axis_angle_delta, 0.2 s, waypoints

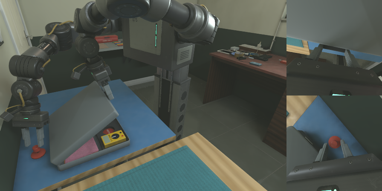R 694 -25 858, 22 21 -95, 69 -72 0, 41. L 394 46 989, -25 7 -97, -28 -96 0, 70. Base. Camera 721 606 1329, -60 -63 -49, -72 69 0

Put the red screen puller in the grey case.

right position: -0.1 -0.1 -1.7; rotation: 0.15 -0.22 0.96 0.8
left position: -0.1 -0.1 0.1; rotation: 0.35 0.94 0.03 0.7; gripper: 6.0
base: 0.0 0.0 0.0
